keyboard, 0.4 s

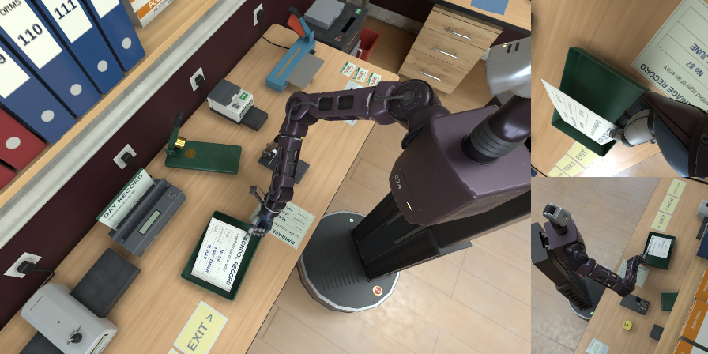R -61 1000 248, -60 20 -77, 7 98 20, 0, tips 13 33 104, 14 42 105, 5 37 56, -8 35 50, -18 34 45. Camera 1102, 0 91 43, 100 0 0

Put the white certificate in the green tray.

> d1 f26 w3 i12 l5 thumb 0 -3 1 index 0 3 1
